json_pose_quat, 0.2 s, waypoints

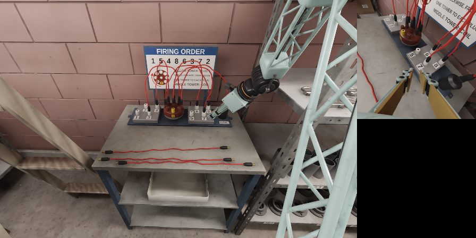R 713 -147 115, 52 28 -81, 58 -81 9, 26. Base. Head -12 37. Camera 65 192 612, 78 -17 -60, -21 -98 0
{"arm": {"position": [0.713, -0.147, 0.115], "rotation": [0.053, -0.899, -0.306, -0.308], "gripper": 0.026}, "base": [0.000, 0.000, 0.000], "head": [-0.211, 0.643]}

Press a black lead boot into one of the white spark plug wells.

{"arm": {"position": [0.673, -0.118, 0.110], "rotation": [-0.003, -0.905, -0.373, -0.204]}, "head": [-0.212, 0.643]}
